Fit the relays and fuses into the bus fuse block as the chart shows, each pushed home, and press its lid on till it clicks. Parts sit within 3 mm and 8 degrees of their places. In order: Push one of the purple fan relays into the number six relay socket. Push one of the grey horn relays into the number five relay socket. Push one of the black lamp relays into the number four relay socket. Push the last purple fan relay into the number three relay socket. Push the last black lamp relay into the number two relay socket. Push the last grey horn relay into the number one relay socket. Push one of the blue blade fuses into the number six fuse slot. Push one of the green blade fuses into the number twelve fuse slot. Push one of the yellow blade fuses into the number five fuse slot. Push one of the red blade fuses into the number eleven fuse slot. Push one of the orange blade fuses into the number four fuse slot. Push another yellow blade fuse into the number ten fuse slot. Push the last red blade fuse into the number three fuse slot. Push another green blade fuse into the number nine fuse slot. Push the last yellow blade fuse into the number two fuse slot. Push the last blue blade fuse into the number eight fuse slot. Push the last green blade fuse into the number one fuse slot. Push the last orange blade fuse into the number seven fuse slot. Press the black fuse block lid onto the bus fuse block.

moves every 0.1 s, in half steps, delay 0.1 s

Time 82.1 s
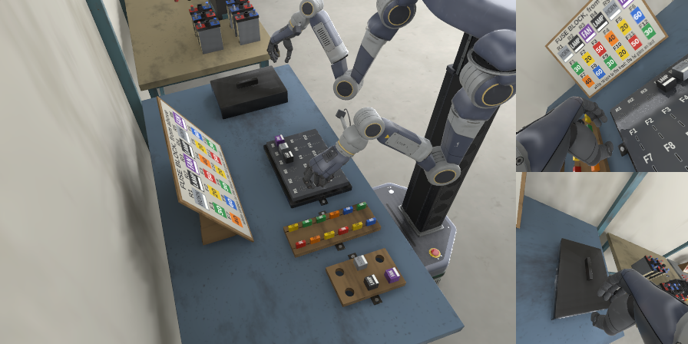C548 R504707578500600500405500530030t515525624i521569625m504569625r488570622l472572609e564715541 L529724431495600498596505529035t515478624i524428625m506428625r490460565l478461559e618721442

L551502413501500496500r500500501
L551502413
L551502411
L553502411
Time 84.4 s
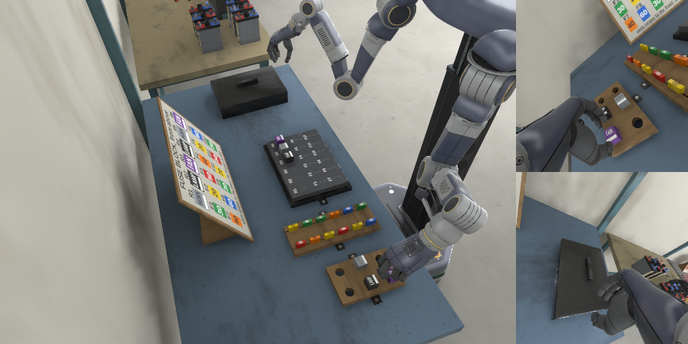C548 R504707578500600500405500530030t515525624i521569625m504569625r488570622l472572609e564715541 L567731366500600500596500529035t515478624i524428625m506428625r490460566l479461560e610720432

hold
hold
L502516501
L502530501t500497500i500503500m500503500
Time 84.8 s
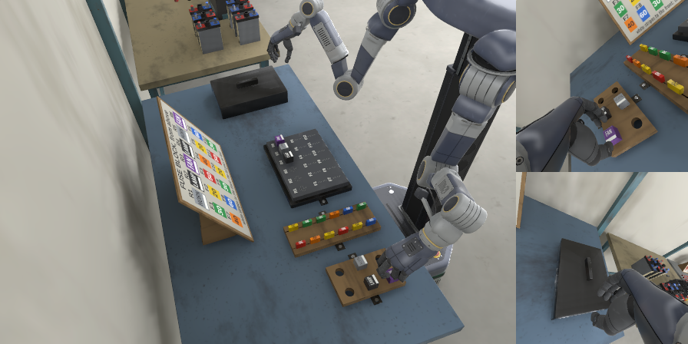C548 R504707578500600500405500530030t515525624i521569625m504569625r488570622l472572609e564715541 L567731366500600500596500529035t515478624i524428625m506428625r490460566l479461560e611720433

L502534501i500504500m500504500
L502530501m500504500
L502518501t500498500i500504500m500504500
L502508501t500498500i500504500m500504500
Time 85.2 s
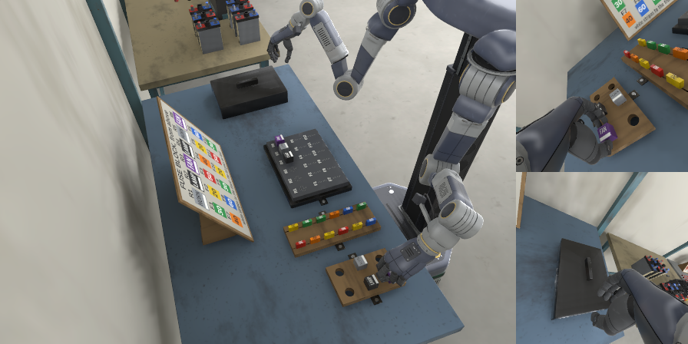C548 R504707578500600500405500530030t515525624i521569625m504569625r488570622l472572609e564715541 L567738366500600500596500529028t515475624i524432625m506432625r490460566l479461560e614721435

Li500504500m500504500
Lt500501500i500499500m499500500
Lt501492499i499502499m500503499r500500499l500500499
Lt502484496i499506498m500506497r500500497l500500497
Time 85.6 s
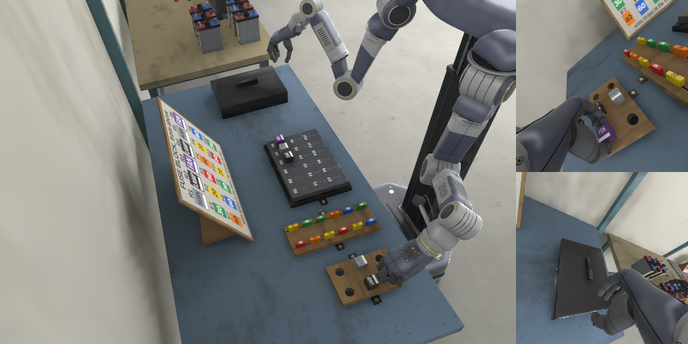C548 R504707578500600500405500530030t515525624i521569625m504569625r488570622l472572609e564715541 L567738366500600500596500529027t515476624i524434625m506434625r490460566l479461560e614721436

Lt502479494i499509497m500509496
L500502500t502481495i499509498r500500497l501500497
L500498500i499510498m499510497r500500497l501499498
L500480500l501499498
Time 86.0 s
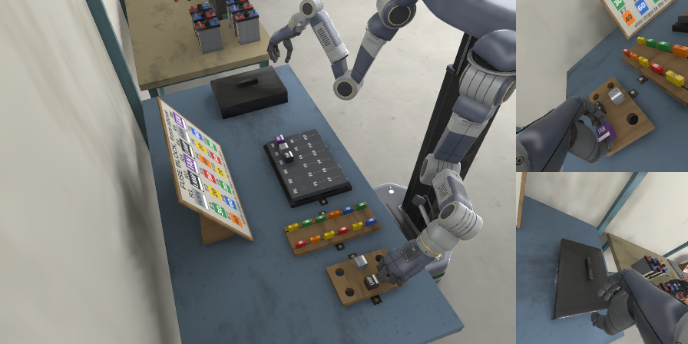C548 R504707578500600500405500530030t515525624i521569625m504569625r488570622l472572609e564715541 L567738366500600500596500529023t515473624i524434625m506435625r490460562l479460556e614721435

L499456502t501481494i499510497r500500497l500500498
L493436517l500500498
L482430534r500499497l500500498
L465454561
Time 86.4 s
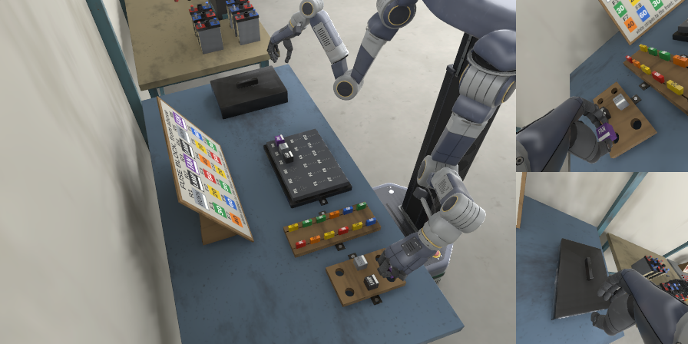C548 R504707578500600500405500530030t515525624i521569625m504569625r488570622l472572609e564715541 L566727369500600500596500529023t515473624i524435625m506435625r490460559l479460554e610720432

L453484582r500499498l500499498
L446500590
L446502592
L446502592500502500500m500510496r499499499l500499499
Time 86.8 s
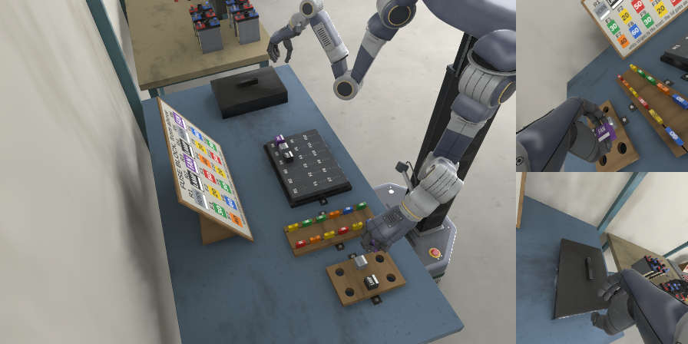C548 R504707578500600500405500530030t515525624i521569625m504569625r488570622l472572609e564715541 L555723386500600500596500529023t515473624i524435625m506435625r490459557l478459552e616721439

L446502590
L446502590
L448500591
L448500591501502502500
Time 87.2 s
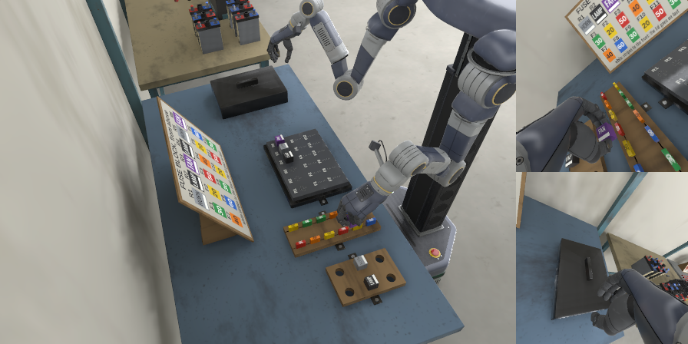C548 R504707578500600500405500530030t515525624i521569625m504569625r488570622l472572609e564715541 L542723406500600500596500529023t515473624i524435625m507435625r490458556l478458551e619721441

L446502590
L446502590
L446500590
L446500590e463494512
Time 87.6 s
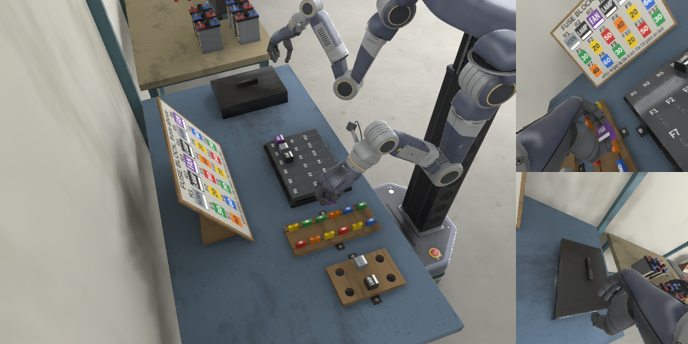C548 R504707578500600500405500530030t515525624i521569625m504569625r488570622l472572609e564715541 L530723426500600500596500528023t515473624i524435625m507435625r490458556l478458551e614721441

L447502593
L447502593499502502500
L447500589
L447502589
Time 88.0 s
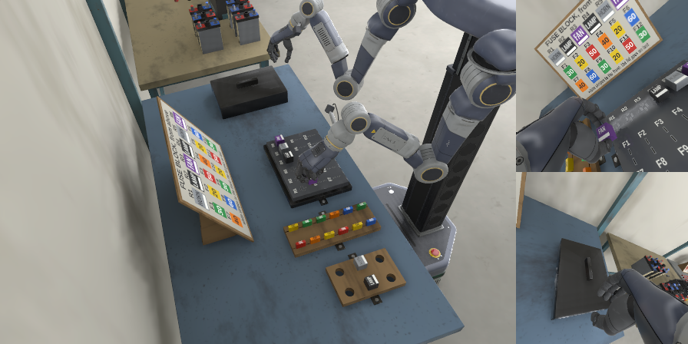C548 R504707578500600500405500530030t515525624i521569625m504569625r488570622l472572609e564715541 L518723446499600499596501527023t515473624i524435625m507435625r490458556l478458551e604718444

L452506586
L467520561
L482530532
L495524511
